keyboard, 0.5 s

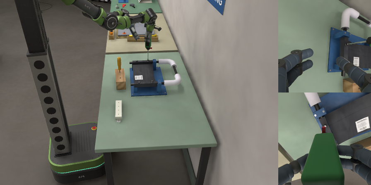R 61 787 1820, -13 99 7, -27 3 -96, 35, tips 0 -27 129, 12 25 129, -12 26 129. L -25 839 2003, 48 79 -39, 5 -47 -88, 41, tips 0 30 145, 12 -29 146, -12 -29 146. Base. Camera 1049, -1 57 82, 100 1 0

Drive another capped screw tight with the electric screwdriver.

R> d1 f1 w1 x15
